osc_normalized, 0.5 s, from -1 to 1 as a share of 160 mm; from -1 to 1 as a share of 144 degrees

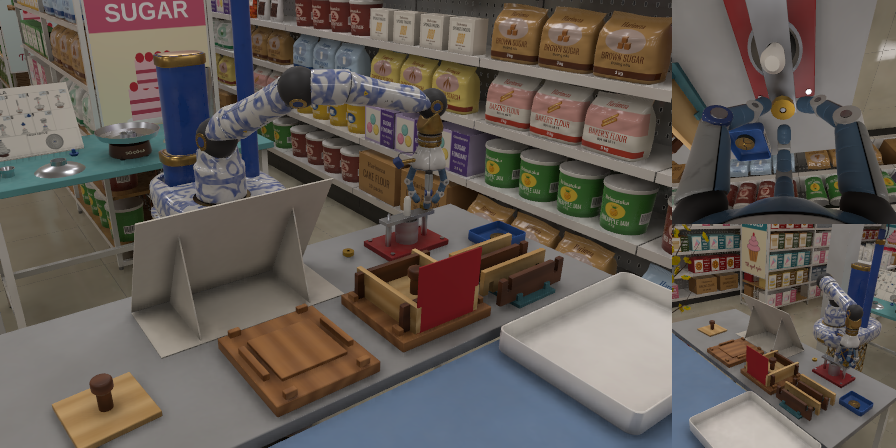R 471 391 115, -1 1 -100, -78 62 2, 35, tips 0 -25 146, 22 12 147, -22 13 147. Base. Camera 1561 -616 700, -76 51 -41, 56 83 -1

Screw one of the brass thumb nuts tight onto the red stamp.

[0.002, -0.013, -0.035, 0.006, -0.003, 0.427, 0.65, 0.000, 0.034, 0.000, -0.026, -0.013, 0.000, 0.022, -0.017, 0.000, 0.000, 0.000, 0.000]
